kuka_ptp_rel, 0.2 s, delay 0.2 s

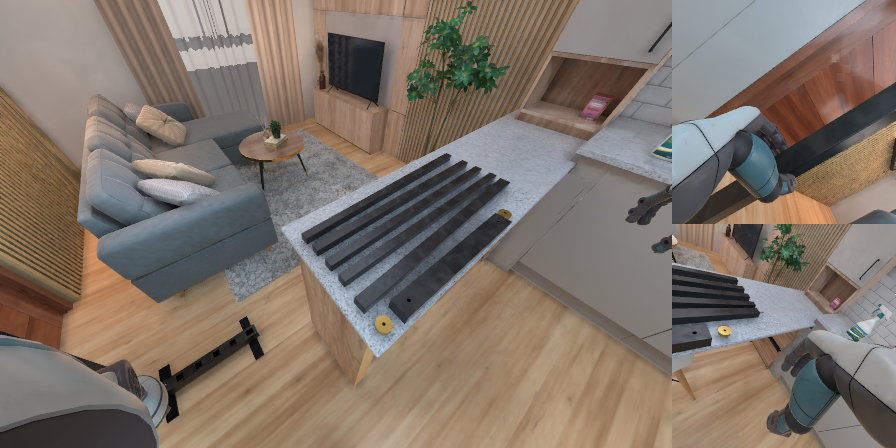R joints 90 70 -56 88 70 -62 17, 802 -549 1000, 0 0 -100, 100 0 0, 75, tips 22 10 153, 30 105 155, 6 106 155. L joints 35 37 -127 27 -146 74 98, 77 869 442, 54 84 -1, 84 -54 0, 34, tips 22 -31 153, 30 -85 154, 6 -86 154. Torso joints 437. Base. Head 20 46. Camera 212 28 1392, 65 24 -72, 34 -94 0

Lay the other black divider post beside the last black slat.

R: PTP_REL {A1 -0.06, A2 0.04, A3 0.01, A4 -0.08, A5 0.11, A6 0.10, A7 -0.11}
R: GRIP(74.5)
L: PTP_REL {A1 4.21, A2 5.27, A3 -1.38, A4 11.51, A5 -2.17, A6 4.72, A7 2.80}
L: GRIP(18.7)
